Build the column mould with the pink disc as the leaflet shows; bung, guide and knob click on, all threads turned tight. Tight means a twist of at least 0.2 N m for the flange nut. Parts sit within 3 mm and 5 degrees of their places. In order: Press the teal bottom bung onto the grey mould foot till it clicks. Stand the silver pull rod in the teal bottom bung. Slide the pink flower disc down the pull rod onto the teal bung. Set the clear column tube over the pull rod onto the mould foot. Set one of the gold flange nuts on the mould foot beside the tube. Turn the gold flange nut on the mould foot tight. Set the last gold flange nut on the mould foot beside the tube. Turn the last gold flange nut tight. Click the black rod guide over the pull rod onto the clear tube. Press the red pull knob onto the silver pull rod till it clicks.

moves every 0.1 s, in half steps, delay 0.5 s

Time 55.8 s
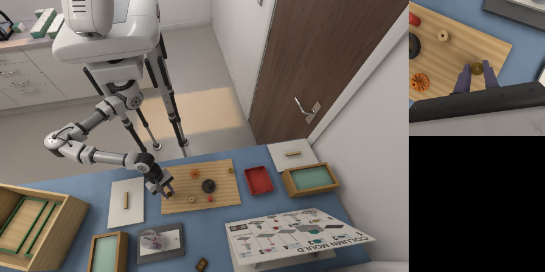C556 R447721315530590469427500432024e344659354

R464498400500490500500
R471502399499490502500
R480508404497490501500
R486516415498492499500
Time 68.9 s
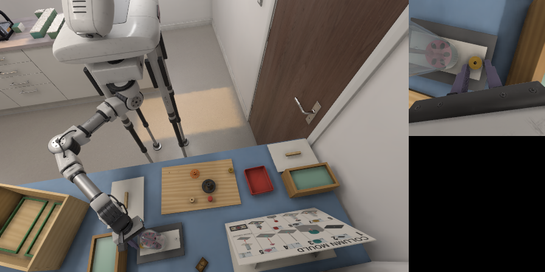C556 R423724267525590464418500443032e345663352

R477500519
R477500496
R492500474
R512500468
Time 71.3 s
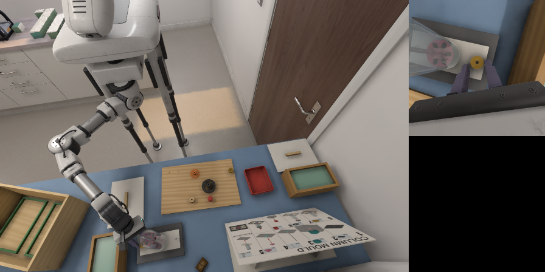C556 R424724267525590464418500443031e345663352

R503500479
R516500470
R521500480
R521500501
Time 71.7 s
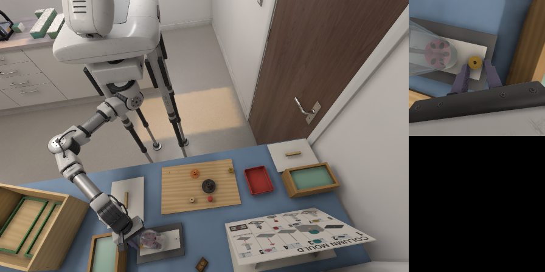C556 R423724267525590465418500443031e345663353

R505500524
R490500533
R483500525
R486500508
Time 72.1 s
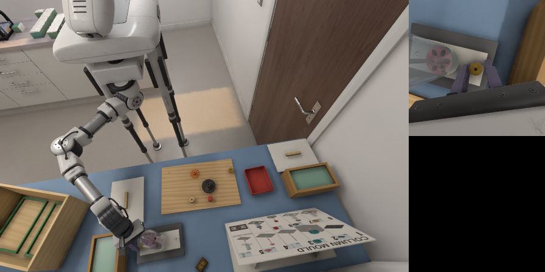C556 R425724263525590465418501442031e348664351

hold
R497500498
hold
hold
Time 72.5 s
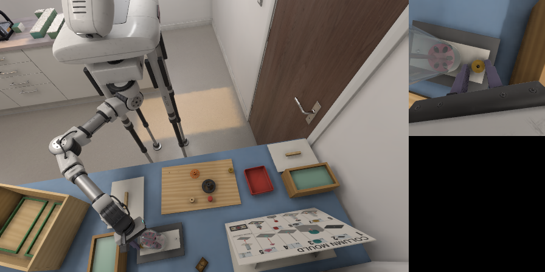C556 R425724267525590464418500443032e347663351

R502500497
R504500493500498500500
R508500491500492500500
R508498491500486500500
R505500491500476500500
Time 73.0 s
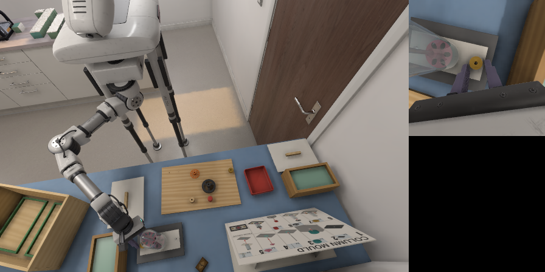C556 R423724267525590465418500443031e345663352

R502500497500470500500
R503500499500468500500
R502500501500468500500
R502500501500476500500
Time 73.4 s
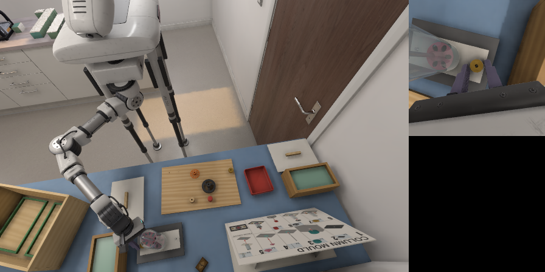C556 R425724266526590465420500440031e346663352

R500500500500484500500
hold
hold
R502500501500500500500
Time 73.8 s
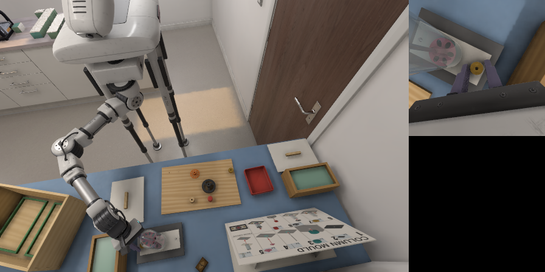C556 R425724265533590471434500425031e347666351

R500500500500500500469
hold
hold
hold
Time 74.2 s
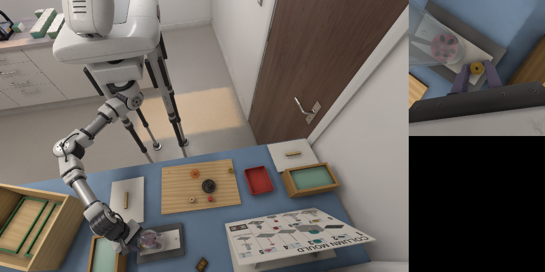C556 R425724265535590475442500418031e348668351

hold
R500500500
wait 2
R500500500500504500500
R500500500500510500500
